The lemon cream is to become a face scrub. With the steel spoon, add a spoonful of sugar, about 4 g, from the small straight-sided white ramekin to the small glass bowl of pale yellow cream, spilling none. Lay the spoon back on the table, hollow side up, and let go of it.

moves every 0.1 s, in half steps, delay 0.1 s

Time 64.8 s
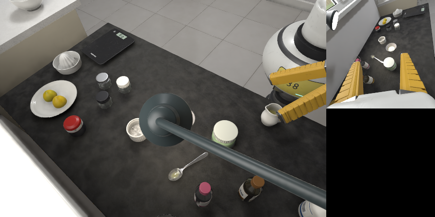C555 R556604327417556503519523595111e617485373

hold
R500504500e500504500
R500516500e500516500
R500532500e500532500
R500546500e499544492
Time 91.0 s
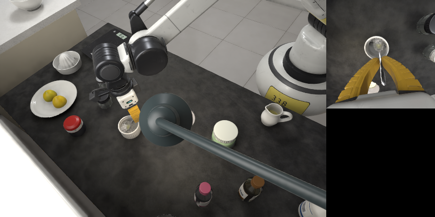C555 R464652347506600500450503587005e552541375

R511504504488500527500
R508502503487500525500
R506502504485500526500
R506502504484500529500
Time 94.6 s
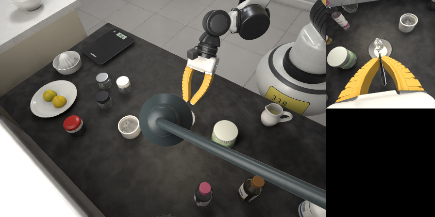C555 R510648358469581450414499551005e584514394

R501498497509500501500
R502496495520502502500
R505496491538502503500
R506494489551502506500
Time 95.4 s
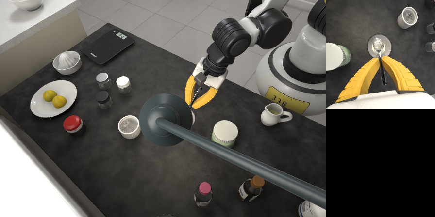C555 R511646354464593496416469544005e596511386

R503490486546502511500
R503490486544500511500
R503492488542500512500
R503492488542500512500
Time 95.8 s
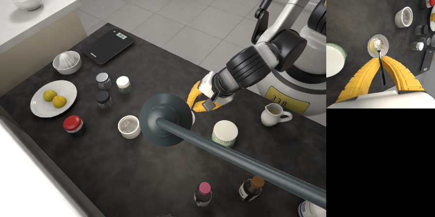C555 R512644351456586527420449531005e594513377

R504494485542500512500
R504496485542502512500
R503496486540502513500
R503498486537502510500
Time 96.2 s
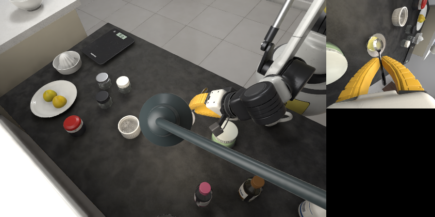C555 R513643348448569551426435514005e589519363

R503498492527500506500
R502500495514500503500
hold
hold
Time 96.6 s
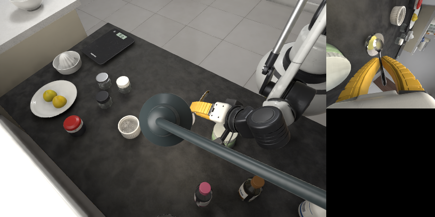C555 R513642346446558561429430503005e586525353

hold
R500500500500500500500
hold
hold
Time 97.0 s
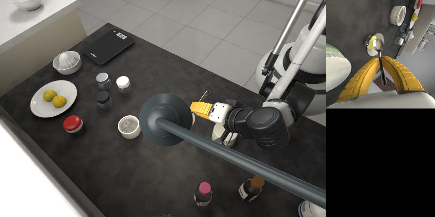C555 R513642346446558561428430503005e585525353

hold
hold
hold
hold
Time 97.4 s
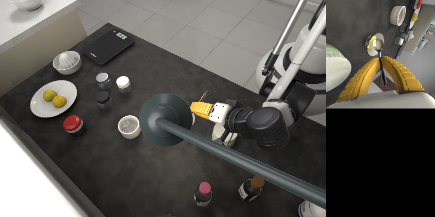C555 R513642346446558561428430503005e585525353

R499496507490500498500
R496492515476500495500
R489486531454500489500
R482480538435502487500
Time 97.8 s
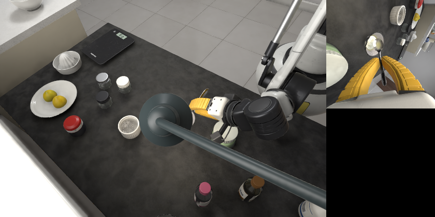C555 R512641348448566554427433511005e587522357

R470474537426512486500
R454472529426522484500
R430476519433534481500
R412484514444544476500
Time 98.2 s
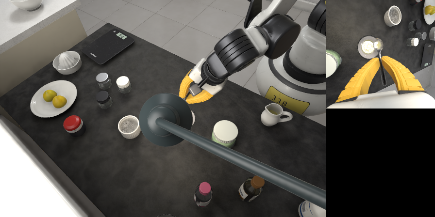C555 R504636355462591519424458550005e598511382

R407504506455550471500
R411520501467548469500
R429528498480538469500
R451528497491524474500
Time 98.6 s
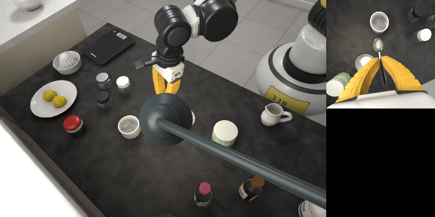C555 R484639356489599498444496583005e578518383

R474520496499512483500
R488510498501504491500
hold
R500500500
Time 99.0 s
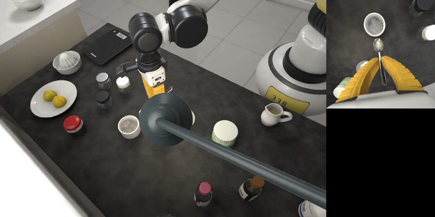C555 R481641356498600498449501586005e571522382

hold
hold
hold
R486496493504500494500
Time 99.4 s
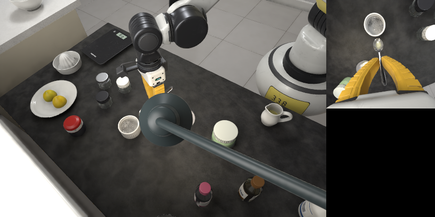C555 R481641356498600498449501586005e571522382

R471494484510502487500
R455496476515504478500
R449500472515504474500
R452510475515502474500
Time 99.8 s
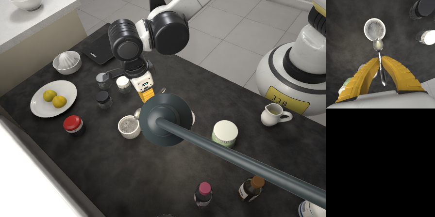C555 R472640352512599506450500587005e560532377

R464522478512500477500
R481526486509500485500
R489528494507500491500
R493526499
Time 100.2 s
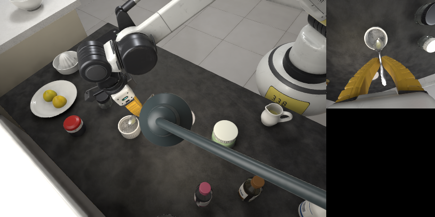C555 R467645348524596514451500587005e549545372

R493522499501500497500
R489512496
R484504494
R483502492
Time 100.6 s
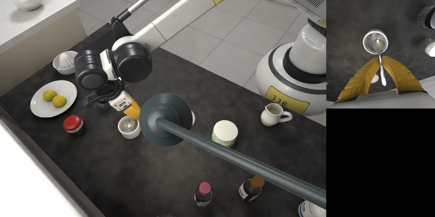C555 R465648348526596514451500587005e547549371

R482502493499500503500
R482502495
R487502495497500503500
R495504498495500509500
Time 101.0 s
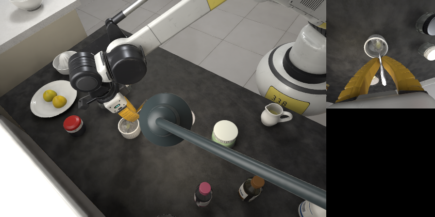C555 R461649347525596514451500587005e545552371

R503508503491500515500
R507512506488500523500
R509514507485500526500
R511514506484500529500
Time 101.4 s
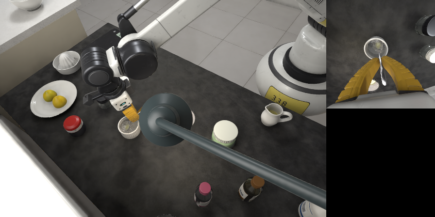C555 R462651347512599507450500587005e548546373

R511510506484500529500
R511506504485500526500
R509502505485500526500
R507502506485500526500
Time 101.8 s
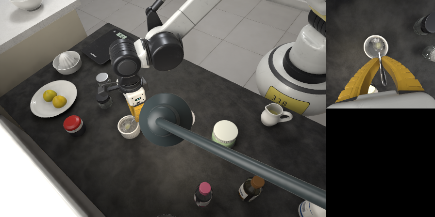C555 R464653348492600495450500587005e557535377

R506502504485500526500
R506502504483500527500
R508502503482500529500
R509498505483500531500
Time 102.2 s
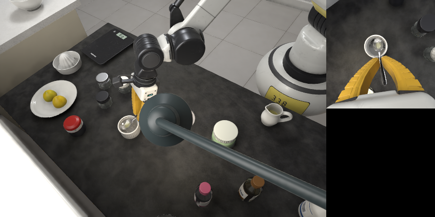C555 R466654349469594482451500587005e564527381

R506496504483500531500
R503494503481500532500
R503494501482500529500
R503494501488500523500
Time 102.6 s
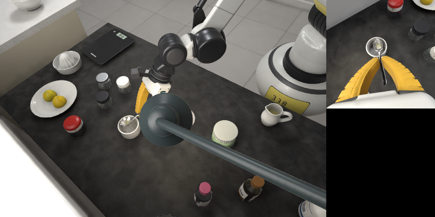C555 R467653350451583472451500587005e567525383

R500496500492500512500
hold
hold
hold
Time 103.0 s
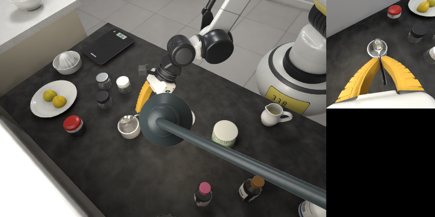C555 R467652350445577468451500587005e566525384

R503494501
R507488501501498502500
R519480503501496502500
R531472506500492500500
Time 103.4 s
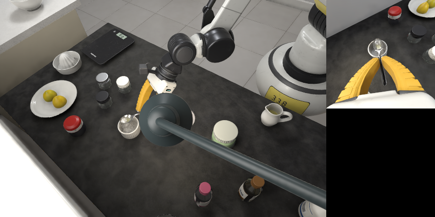C555 R468650350444577468450499586005e567524384

R548466510501486497500
R565464513501482497500
R579472516502476499500
R589482518502470499500
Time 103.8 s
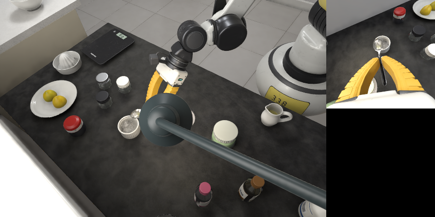C555 R482643353450578462439499579005e580517389

R591496519501468497500
R593508519500468496500
R585518516500470496500
R571524513501474497500
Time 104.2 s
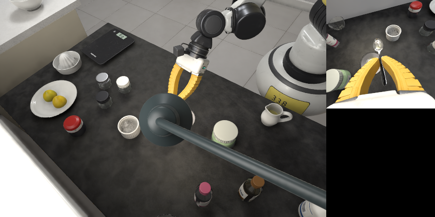C555 R499643356458578454425499566005e586514392

R552524510501480497500
R538520508501486497500
R519514505501492497500
R509508501
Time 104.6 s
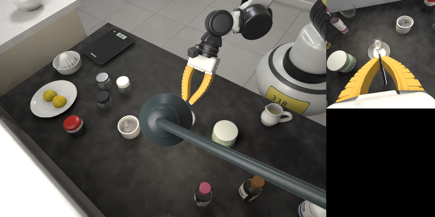C555 R509647358465579449417499556005e585514394

hold
hold
hold
hold
